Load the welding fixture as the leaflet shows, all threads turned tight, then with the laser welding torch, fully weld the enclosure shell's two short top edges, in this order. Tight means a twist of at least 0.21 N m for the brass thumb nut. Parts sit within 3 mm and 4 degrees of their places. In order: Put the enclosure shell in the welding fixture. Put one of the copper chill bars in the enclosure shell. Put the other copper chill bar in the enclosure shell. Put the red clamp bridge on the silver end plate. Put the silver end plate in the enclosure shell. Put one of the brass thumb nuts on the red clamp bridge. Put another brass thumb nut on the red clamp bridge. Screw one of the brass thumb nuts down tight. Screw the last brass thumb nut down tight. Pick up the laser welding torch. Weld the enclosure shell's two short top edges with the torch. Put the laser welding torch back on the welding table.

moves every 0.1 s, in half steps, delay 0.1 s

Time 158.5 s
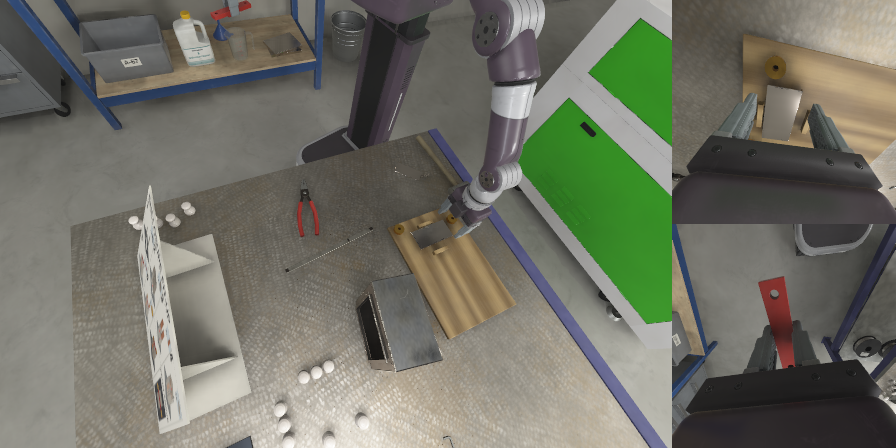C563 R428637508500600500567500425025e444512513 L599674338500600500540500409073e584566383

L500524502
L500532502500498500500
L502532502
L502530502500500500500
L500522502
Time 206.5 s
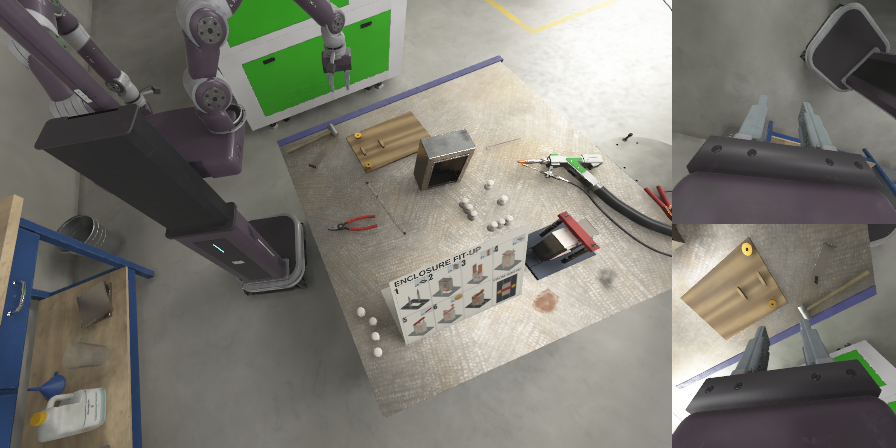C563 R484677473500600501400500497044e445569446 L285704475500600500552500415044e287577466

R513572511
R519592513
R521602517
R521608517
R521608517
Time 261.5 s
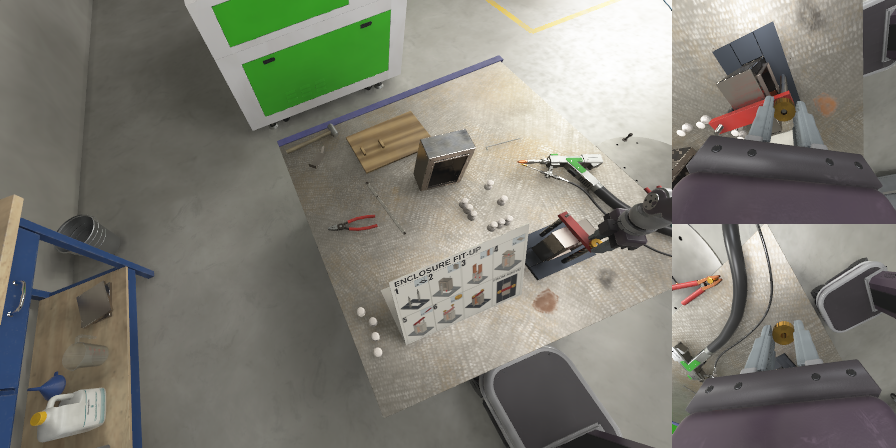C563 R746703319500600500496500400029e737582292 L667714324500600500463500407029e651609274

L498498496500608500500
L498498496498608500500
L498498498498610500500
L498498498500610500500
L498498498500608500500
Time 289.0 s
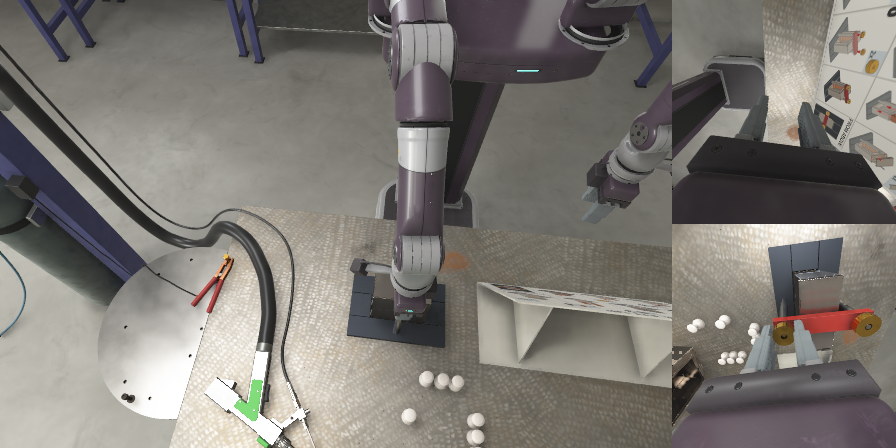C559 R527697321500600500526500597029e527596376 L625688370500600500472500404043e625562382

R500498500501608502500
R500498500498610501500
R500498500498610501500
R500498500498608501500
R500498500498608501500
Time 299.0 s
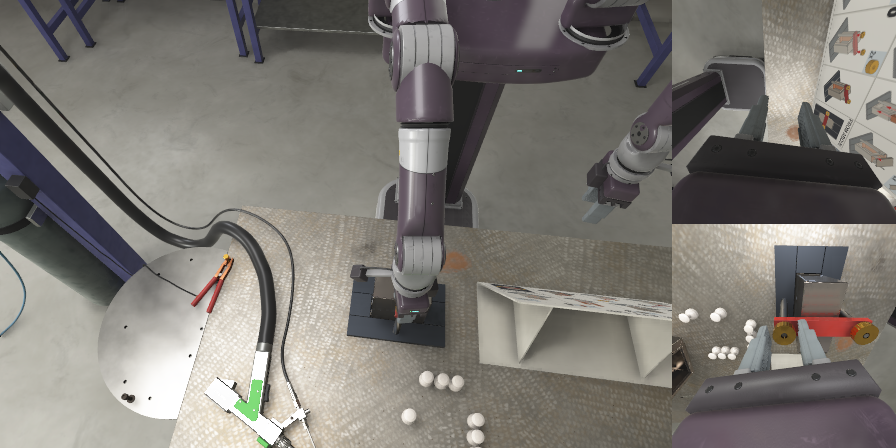C559 R527697321500600500474500597039e527596376 L625688370500600500472500404043e625562382

R501498502500392500500
R501498502500394500461
R499498503500426500500
R499498503500468500500
hold
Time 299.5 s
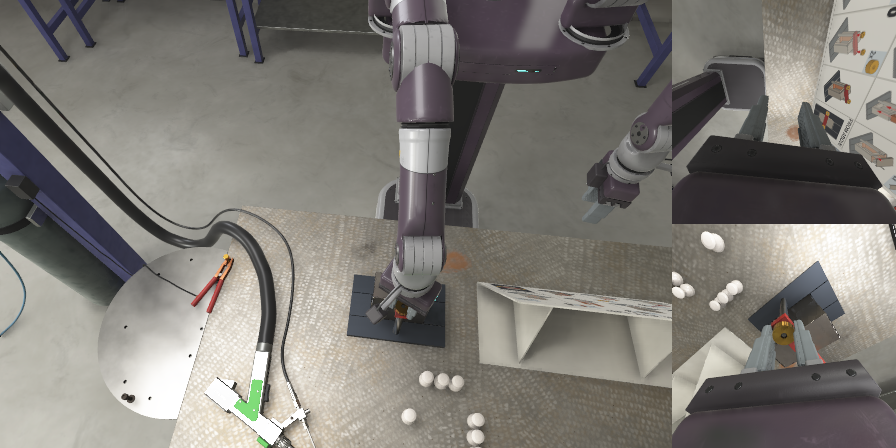C559 R527697321500600500417500555029e527596376 L625688370500600500472500404043e625562382

R499498503500504500500
R499498503500536500500
R499498503500578500500
R499498503500602500500
R499498503500608500500
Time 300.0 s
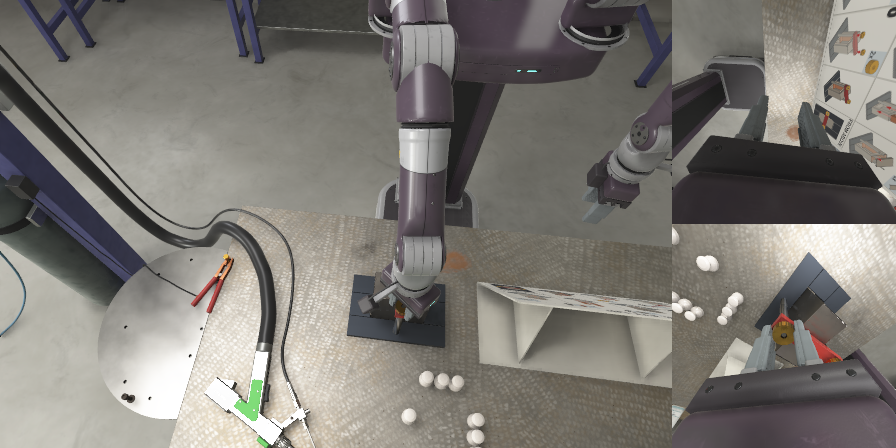C559 R527697321500600500450500586029e527596376 L625688370500600500472500404043e625562382

R499498503500608500500
R499498503500610500500
R499498503500610500500
R499498503498608501500
R499498503499608503500
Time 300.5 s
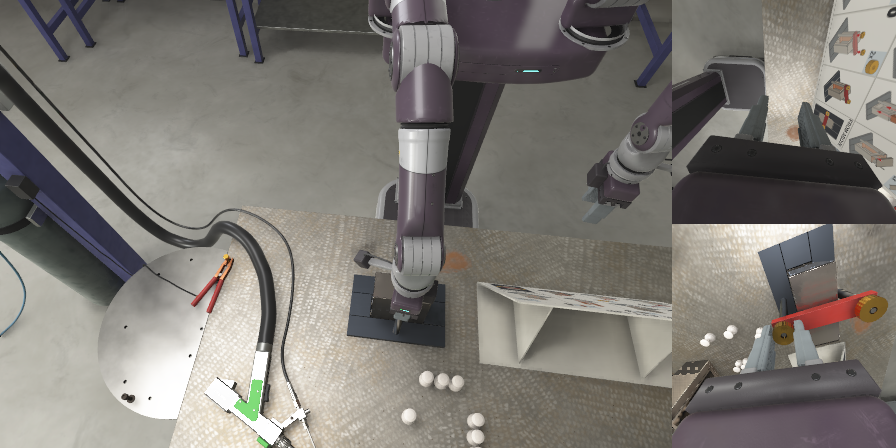C559 R527697321500600500544500590029e527596376 L625688370500600500472500404043e625562382

R499498503501608502500
R499498503500610500500
R499498503500610500500
R499498503500608500500
R499498503498608501500
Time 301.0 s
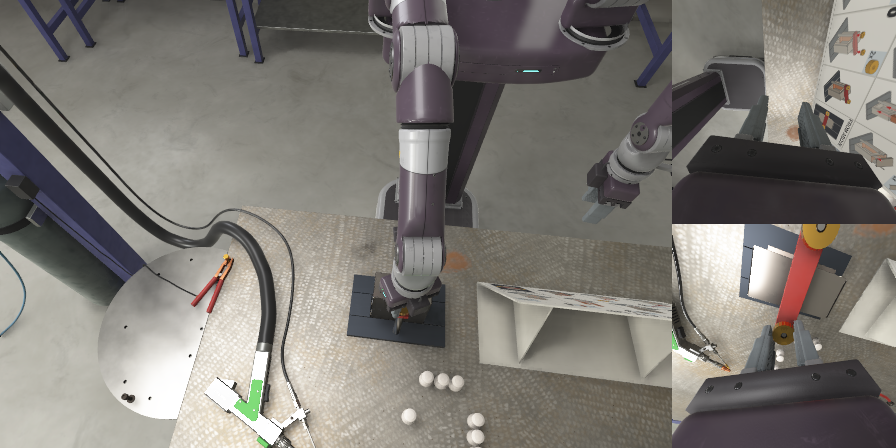C559 R527697321500600500597500523029e527596376 L625688370500600500472500404043e625562382

R499498503500610500500
R499498503500610500500
R499498503501608502500
R499498503501608502500
R499498503501608502500
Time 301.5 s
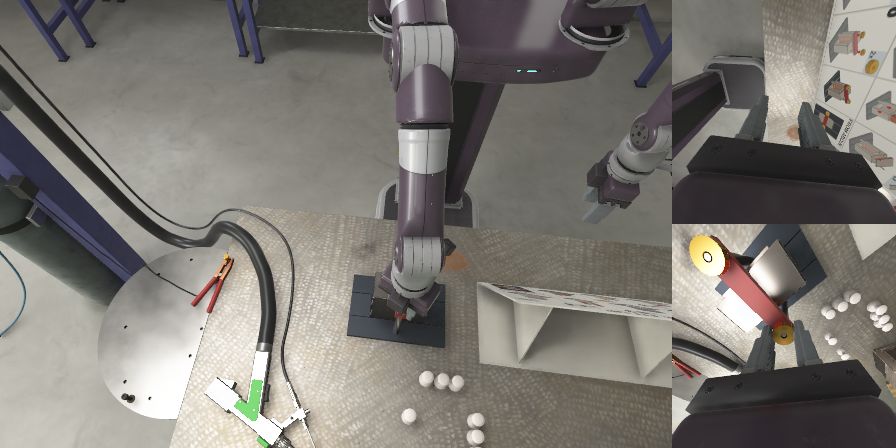C559 R527697321500600500567500425029e527597376 L625688370500600500472500404043e625562382

R499498503501610502500
R499498503501610502500
R499498503501606502500
R501498502501574502500
R501498502500532500500
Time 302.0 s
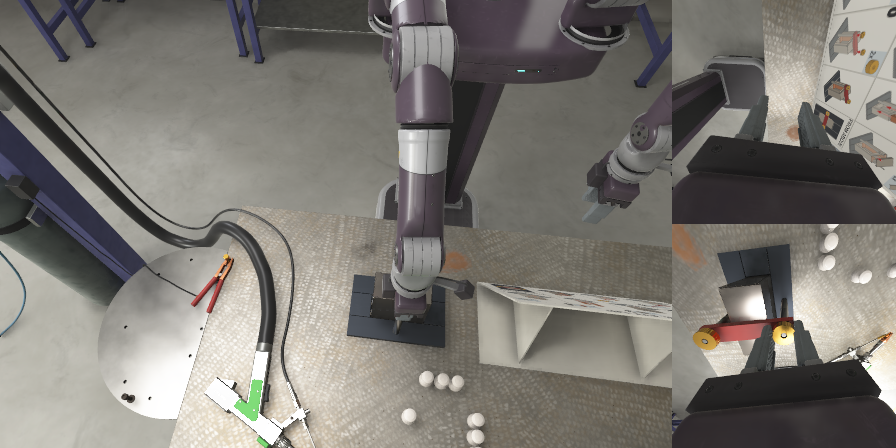C559 R527697321500600500484500401029e527597376 L625688370500600500472500404043e625562382

hold
hold
R499498503500500500510
hold
hold
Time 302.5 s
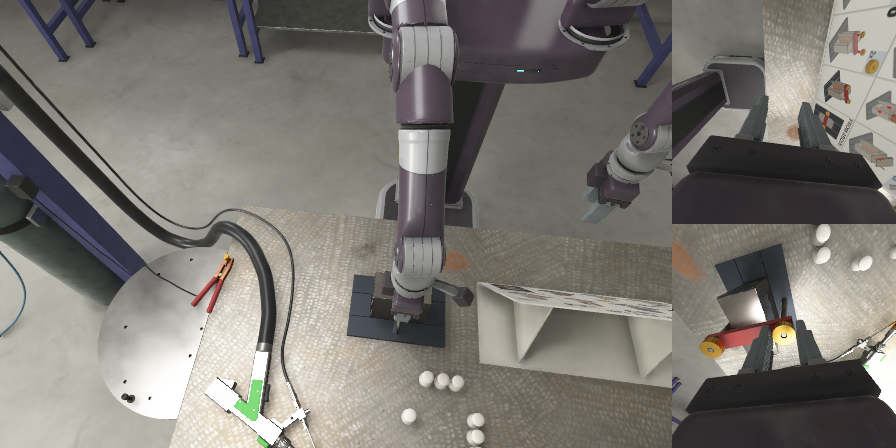C559 R527697321500600501480501402039e527597376 L625688370500600500472500404043e625562382

hold
R501498502500482500500
R501498502500442500500
R499498503500408500500
R499498503499394498500
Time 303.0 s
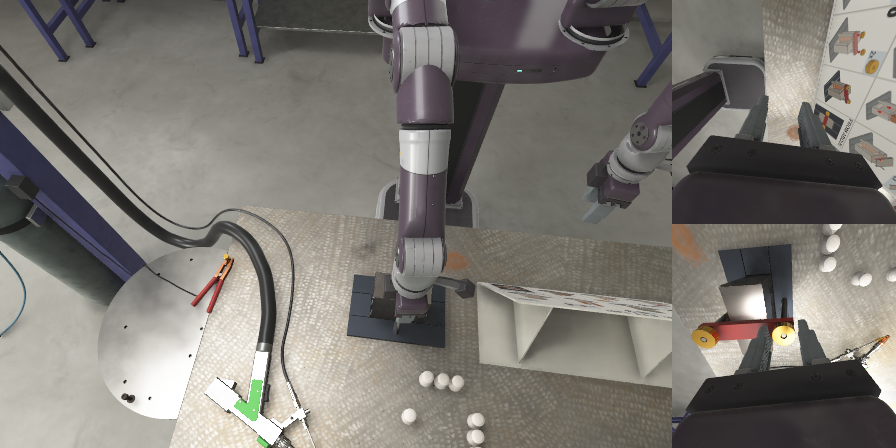C559 R527697321500600501517501401039e527597376 L625688370500600500472500404043e625562382

R499498503499392498500
R499498503500392500500
R499498503500390500500
R501498502500390500500
R499498503500392500500
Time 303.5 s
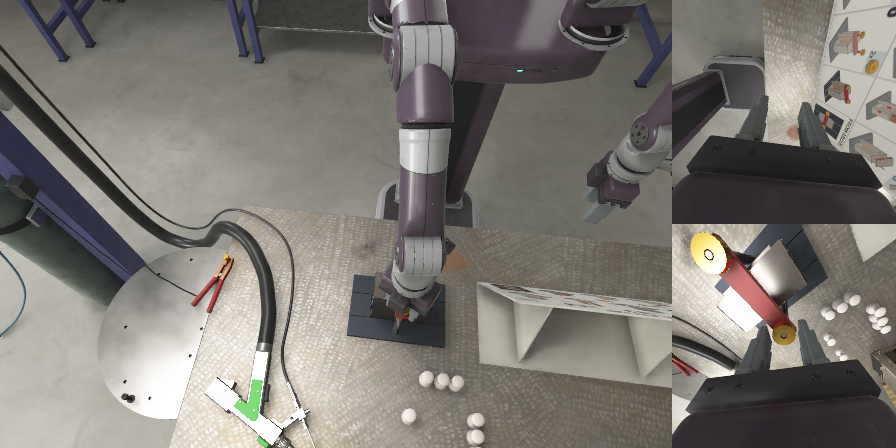C559 R527697321500600500587500450039e527596376 L625688370500600500472500404043e625562382

R499498503502392499500
R499498503502392499500
R499498503500390500500
R501498502500390500500
R501498502500392500500
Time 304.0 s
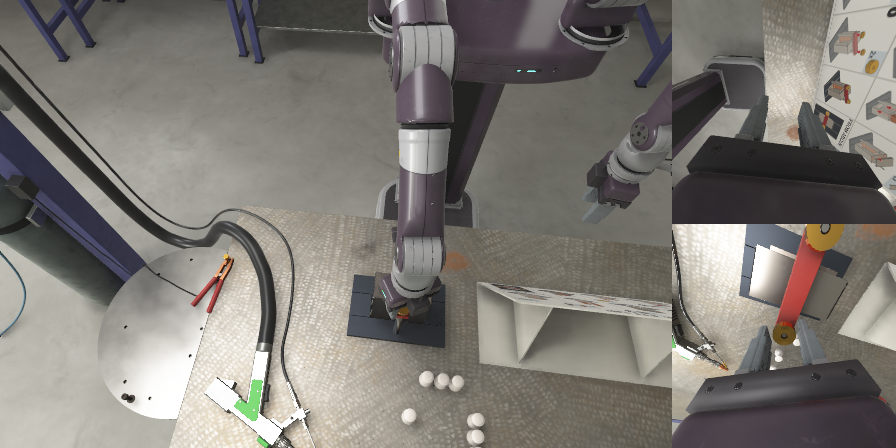C559 R527697321500600500585500553039e527597376 L625688370500600500472500404043e625562382

R499498503500392500500
R498498501499392498500
R499498503499392498500
R499498503500390500500
R499498503500390500500
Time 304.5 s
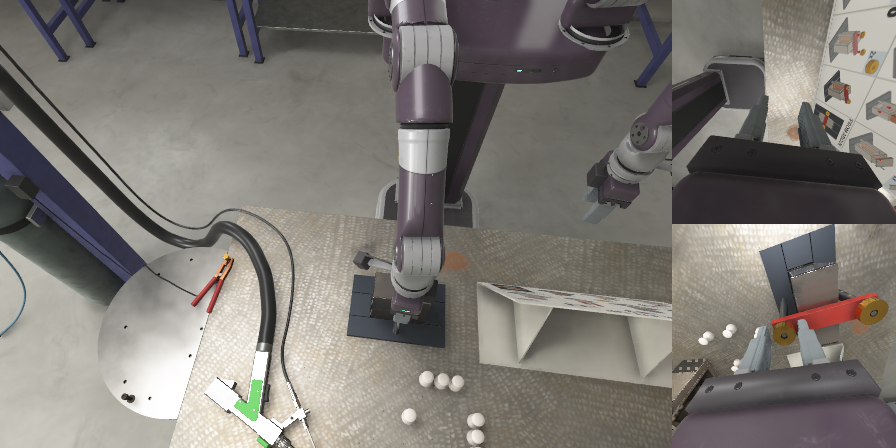C559 R527697321500600500503500600039e527596376 L625688370500600500472500404043e625562382

R501498502500392500500
R501498502500392500500
R501498502500392500500
R499498503499408498461
R499498503499448498500
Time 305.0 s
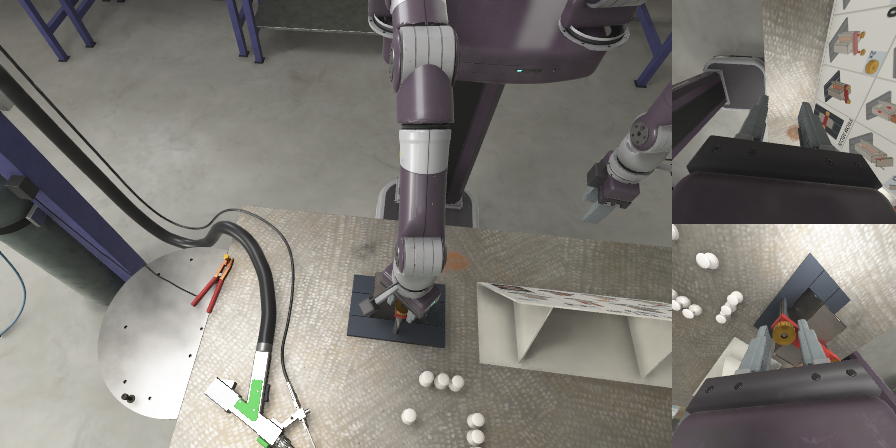C559 R527697321500600500421500562031e527597376 L625688370500600500472500404043e625562382

R499498503500482500500
hold
R498498501500516500500
R498498501500558500500
R498498501500592500500
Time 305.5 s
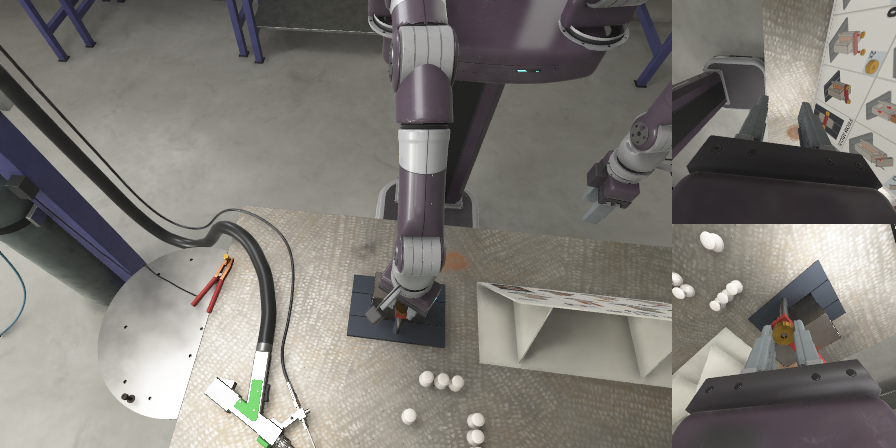C559 R527697321500600500427500568029e527597376 L625688370500600500472500404043e625562382

R498498501498608501500
R498498501499610503500
R498498501501610502500
R499498503500608500500
R499498503500608500500
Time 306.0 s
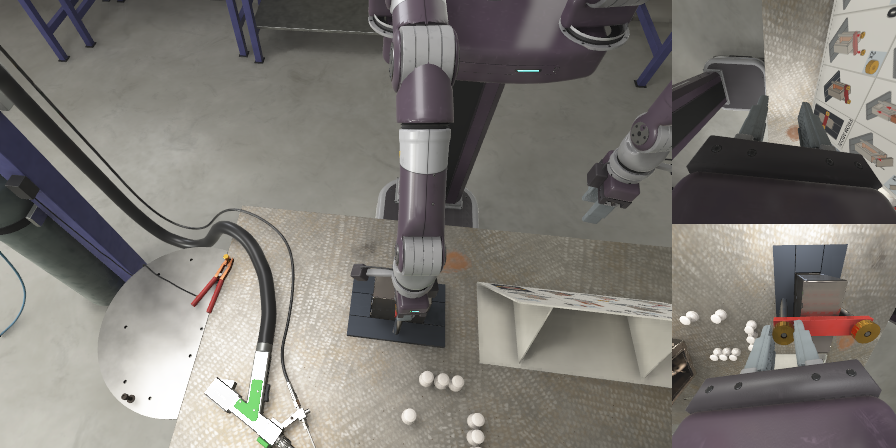C559 R527697321500600500516500599029e527597376 L625688370500600500472500404043e625562382

R499498503500608500500
R499498503500610500500
R499498503500610500500
R499498503500608500500
R499498503501608502500
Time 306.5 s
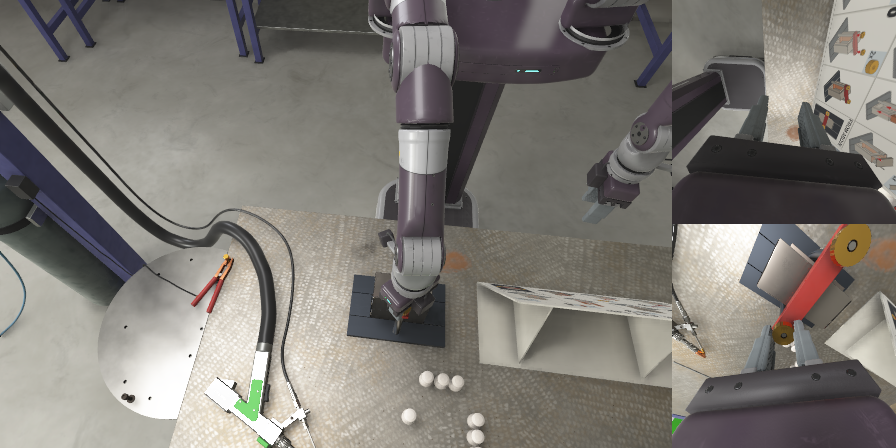C559 R527697321500600500586500550029e527597376 L625688370500600500472500404043e625562382

R499498503501608502500
R499498503499610503500
R499498503498610501500
R499498503498608501500
R499498503500608500500
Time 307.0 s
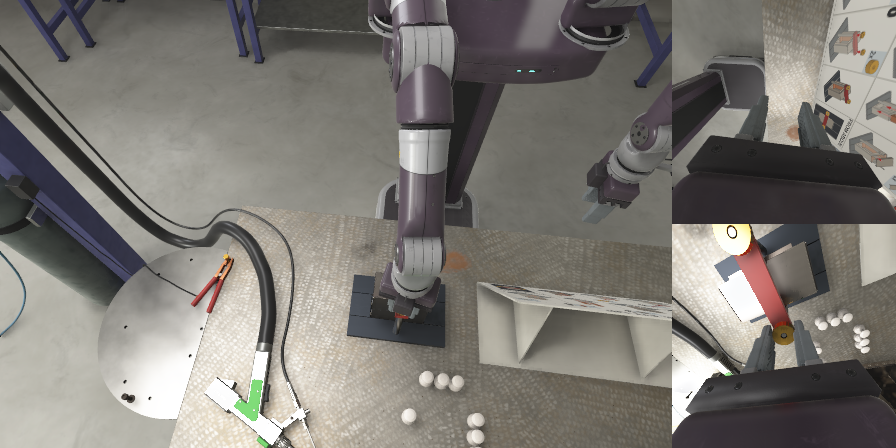C559 R527697321500600500585500448029e527597376 L625688370500600500472500404043e625562382

R499498503500610500500
R499498503500610500500
R499498503500608500500
R499498503500608500500
R501498502500592500500
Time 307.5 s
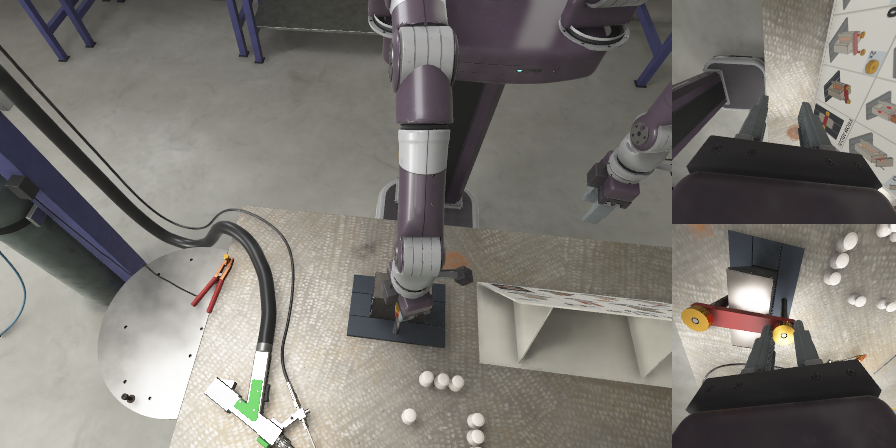C559 R527697321500600500504500400029e527597376 L625688370500600500472500404043e625562382

R501498502501554502500
hold
R501498502500502500500
hold
hold
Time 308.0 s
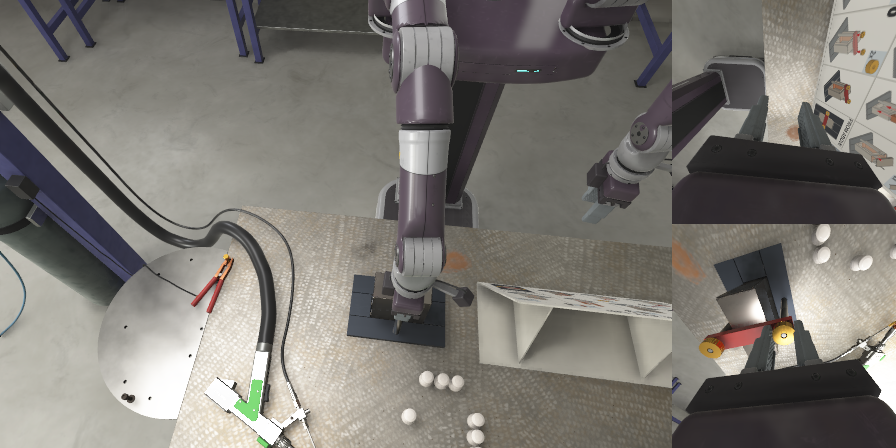C559 R527698321500600500481500402029e527597376 L625688370500600500472500404043e625562382

R501498502500500500510
hold
R499498503
hold
R499498503499482498500
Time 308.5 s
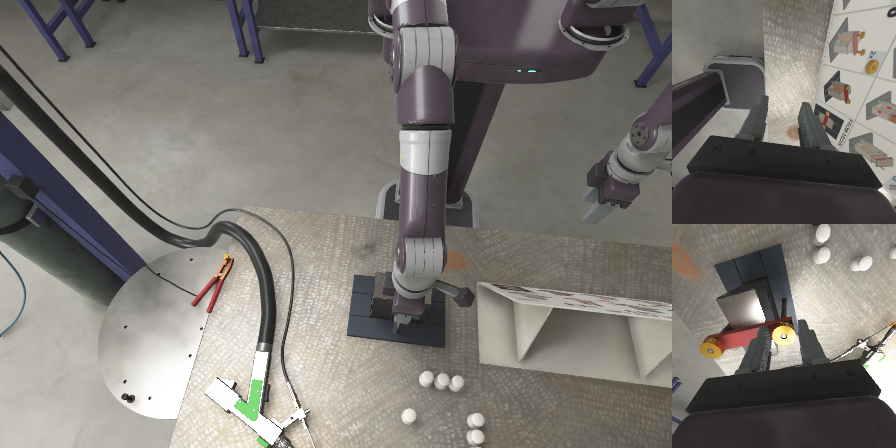C559 R527697321500600500481500402039e527597376 L625688370500600500472500404043e625562382

R499498503499442498500
R499498503500408500500
R499498503500394500500
R501498502500392500500
R499498503500392500500
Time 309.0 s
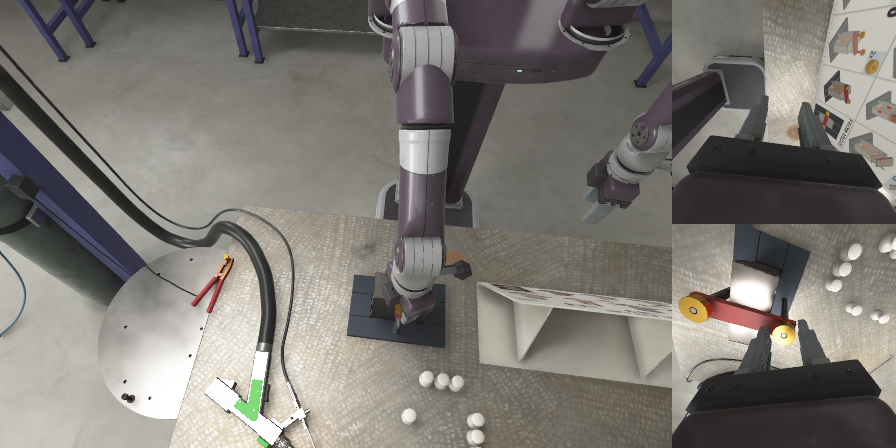C559 R527698321500600500553500415039e527597376 L625688370500600500472500404043e625562382

R499498503502392499500
R499498503502390499500
R501498502500390500500
R501498502500392500500
R499498503500392500500
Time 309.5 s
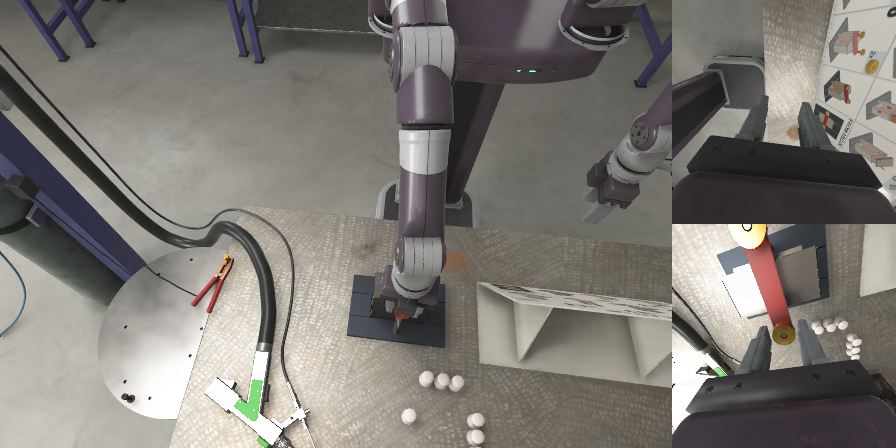C559 R527698321500600500600500497039e527597376 L625688370500600500472500404043e625562382

R499498503500392500500
R499498503500392500500
R499498503502392499500
R499498503502390499500
R499498503499390498500
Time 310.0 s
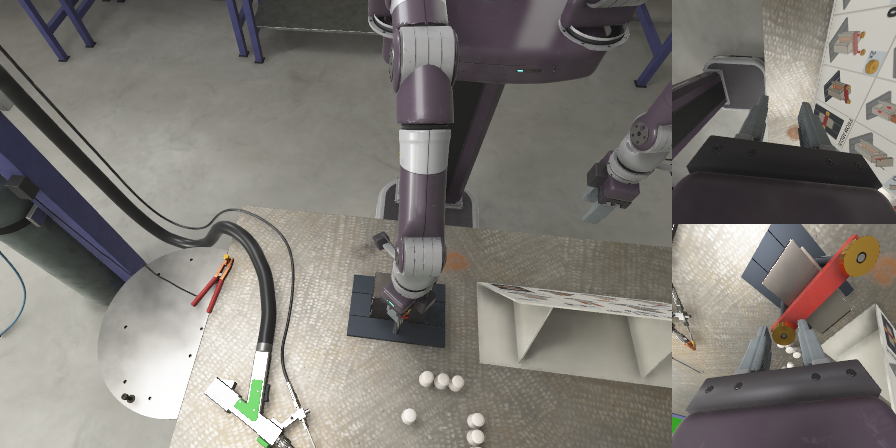C559 R527698321500600500558500581039e527597376 L625688370500600500472500404043e625562382

R501498502499392498500
R501498502500392500500
R501498502500392500500
R498498501500390500500
R498498501499390498500
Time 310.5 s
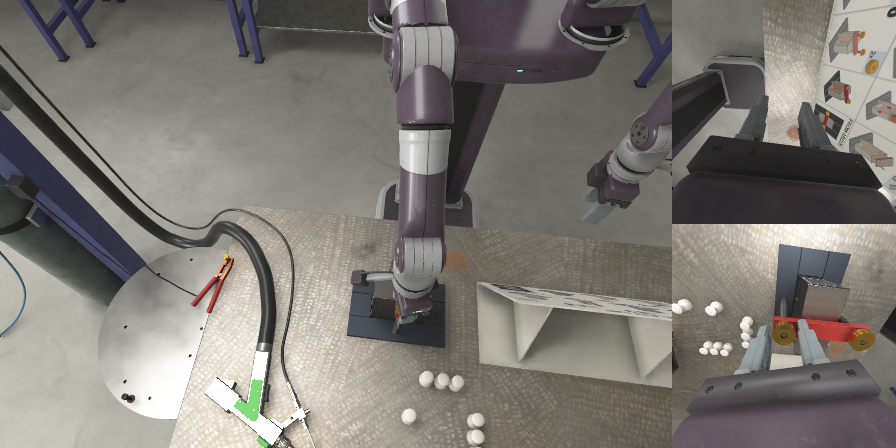C559 R527698321500600500465500594039e527597376 L625688370500600500472500404043e625562382

R499498503499392498500
R499498503500408500461
R499498503500448500500
hold
hold
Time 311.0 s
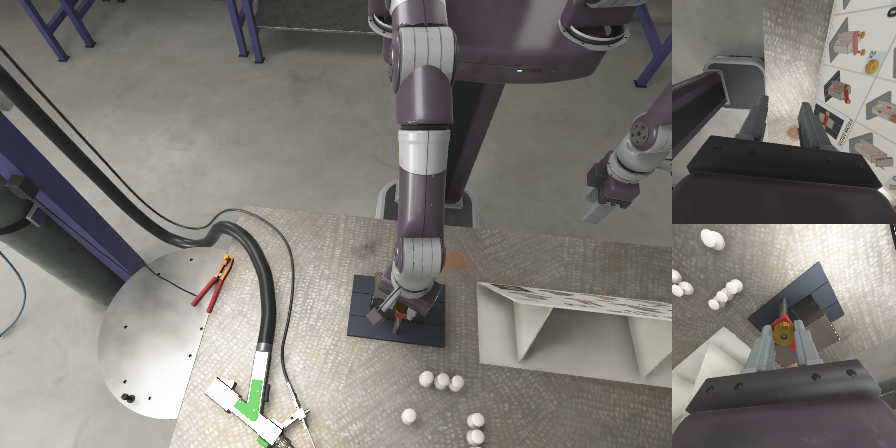C559 R527698321500600500417500555029e527597376 L625688370500600500472500404043e625562382

R501498502500516500500
R501498502498556501500
R501498502498592501500
R499498503500608500500
R499498503500608500500
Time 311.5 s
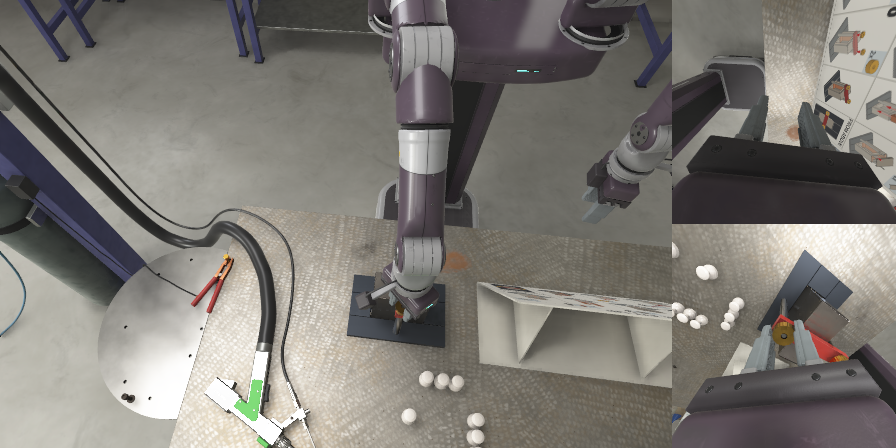C559 R527698321500600500458500591029e527597376 L625688370500600500472500404043e625562382

R501498502500608500500
R501498502500610500500
R501498502500610500500
R501498502500608500500
R501498502500608500500
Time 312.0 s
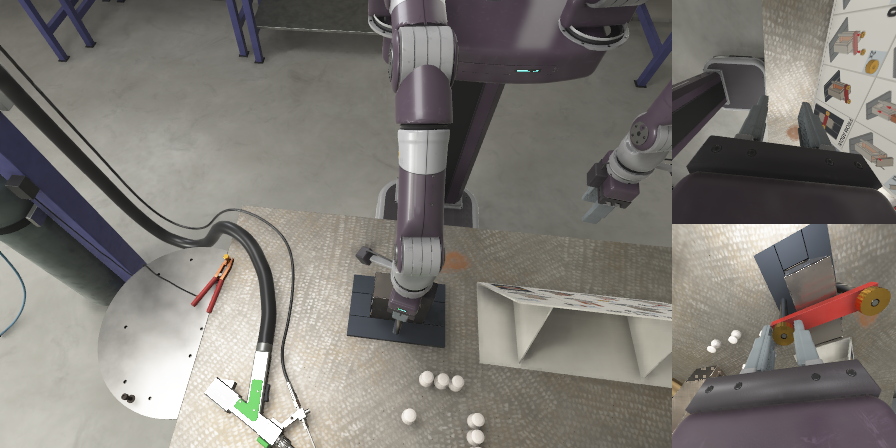C559 R527698321500600500544500590029e527597376 L625688370500600500472500404043e625562382

R501498502501610502500
R501498502501610502500
R501498502498608501500
R501498502498608501500
R499498503498610501500
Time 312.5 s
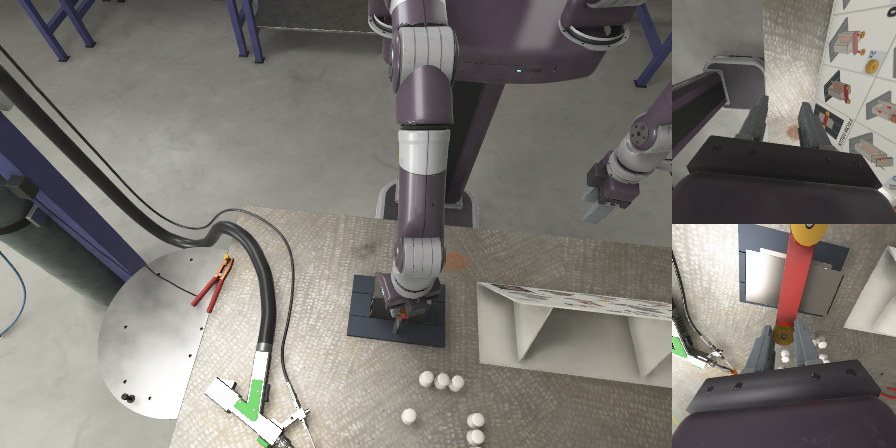C559 R527698321500600500600500504029e527597376 L625688370500600500472500404043e625562382

R499498503500610500500
R499498503500608500500
R499498503501608502500
R499498503501610502500
R499498503501610502500
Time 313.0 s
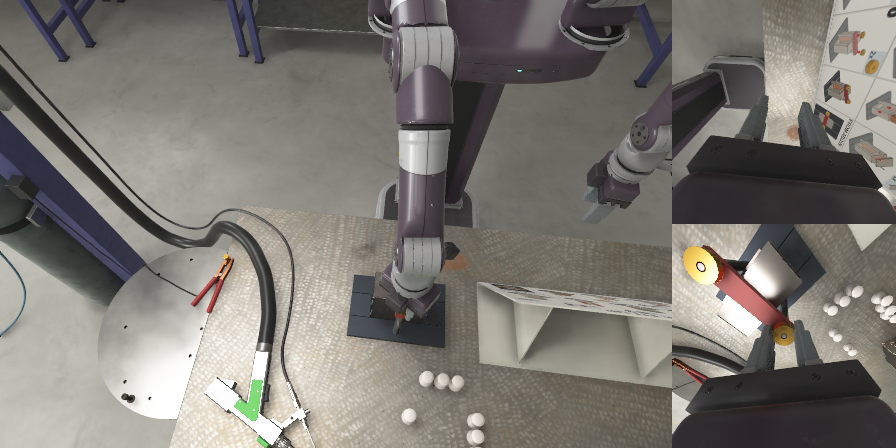C559 R527698321500600500559500419029e527597376 L625688370500600500472500404043e625562382

R499498503500608500500
R499498503500608500500
R499498503501592502500
R499498503501554502500
hold
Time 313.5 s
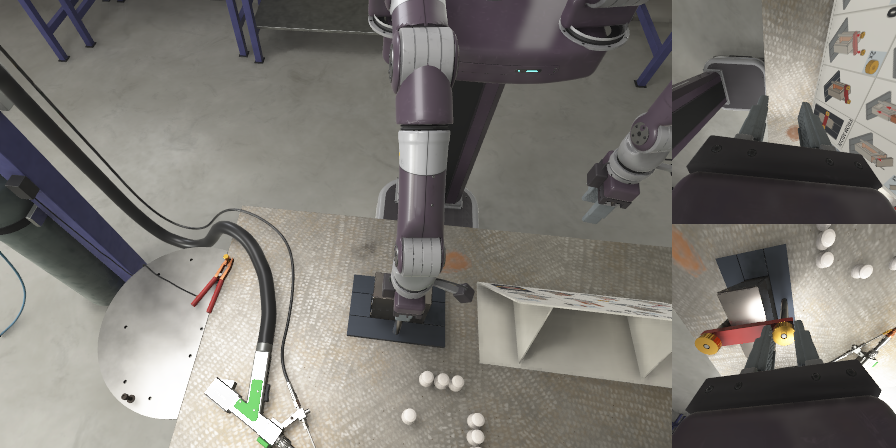C559 R527698321500600500482500402029e527597376 L625688370500600500472500404043e625562382

hold
hold
hold
hold
hold
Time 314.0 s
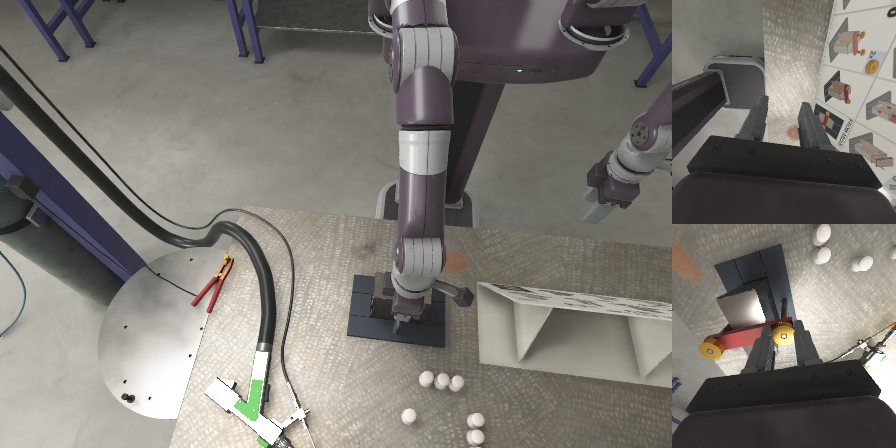C559 R527698321500600500481500402029e527597376 L625688370500600500472500404043e625562382

R497498504
hold
R497498504500500500500
hold
R497498504500510500500
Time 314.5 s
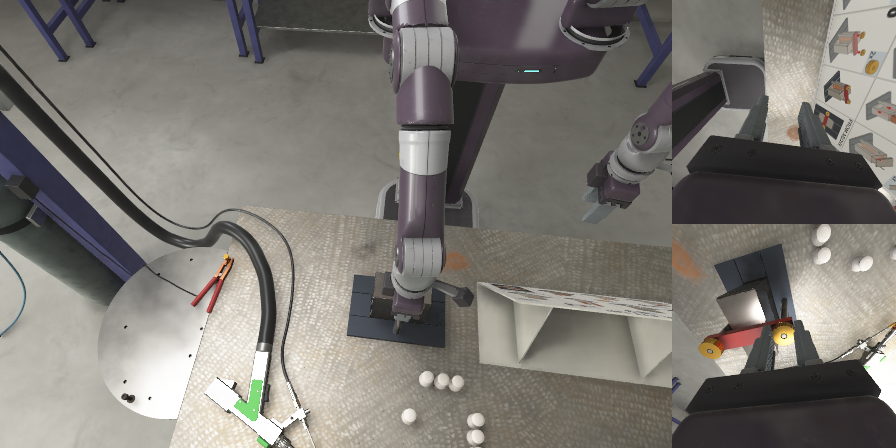C559 R527698321500600500481500402029e527597376 L626688370500600500472500404043e625562382

R497498504500534500500
R497498504500556500500
R497498504500562500500
R497498504500558500500
R497498504500554500500
